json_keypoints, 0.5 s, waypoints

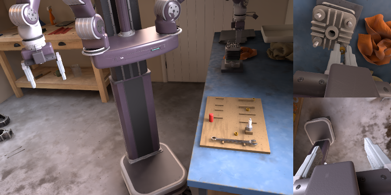R 300 -406 365, 0 0 -100, 0 -100 0, 94. L -1 677 176, 0 0 -100, -82 57 0, 12. Base. Camera 1156 -324 706, -82 26 -51, 37 92 -13
{"right": {"points": [300.4, -405.8, 485.5, 300.2, -348.8, 365.5, 300.3, -462.8, 365.4]}, "left": {"points": [-0.4, 677.0, 296.1, -13.9, 686.1, 176.1, 12.6, 667.8, 176.0]}, "base": [0.0, 0.0, 0.000]}

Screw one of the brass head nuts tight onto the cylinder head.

{"right": {"points": [300.4, -405.6, 485.6, 300.3, -348.5, 365.7, 300.3, -462.5, 365.6]}, "left": {"points": [-0.8, 677.1, 295.2, 1.2, 687.0, 175.2, -3.3, 667.4, 175.2]}, "base": [-0.1, 0.1, 0.000]}
